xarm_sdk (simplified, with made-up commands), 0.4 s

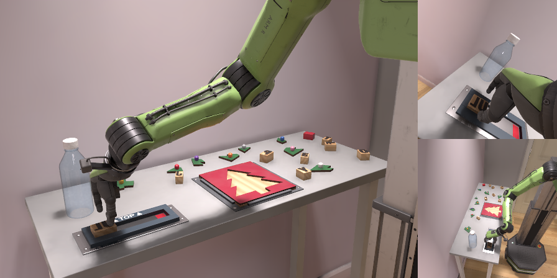R 342 -501 55, 7 -3 -100, -4 -100 2, 31, tips 15 15 124, 15 78 126, 6 44 74, -10 40 66. Base. Camera 601 273 491, -54 -78 -33, -82 58 -3
arm.set_servo_cartesian([342.4, -501.1, 55.1, 178.6, -4.0, -2.0])
arm.set_gripper_position(278)
arm.move_thumb(14.9, 14.7, 124.5)
arm.move_index(15.4, 78.4, 125.7)
arm.move_middle(6.4, 43.6, 73.9)
arm.move_ring(-9.8, 40.1, 65.7)
base.move(0.0, 0.0, 0.0)

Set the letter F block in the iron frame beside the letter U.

arm.set_servo_cartesian([337.8, -504.2, 76.7, 174.0, -0.9, 25.8])
arm.set_gripper_position(279)
arm.move_thumb(14.6, 14.0, 124.4)
arm.move_index(15.4, 78.5, 125.7)
arm.move_middle(6.4, 43.6, 73.6)
arm.move_ring(-9.8, 40.1, 65.8)
